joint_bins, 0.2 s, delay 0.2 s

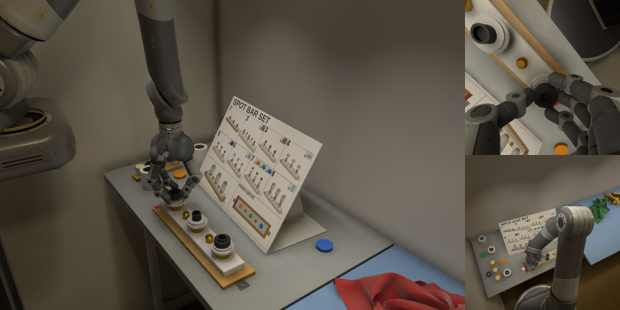R joints 27 38 25 138 -71 19 -86, 398 -19 89, 0 0 -100, -76 65 0, 32, tips 0 -24 175, 30 17 175, 0 31 178, -30 15 175. Torso joints 869. Camera 76 -922 664, 43 78 -45, 87 -49 -2

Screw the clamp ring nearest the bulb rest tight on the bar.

113 125 112 129 157 118 195 28 128 124 130 128 130 129 128 130 129 128 130 129 128
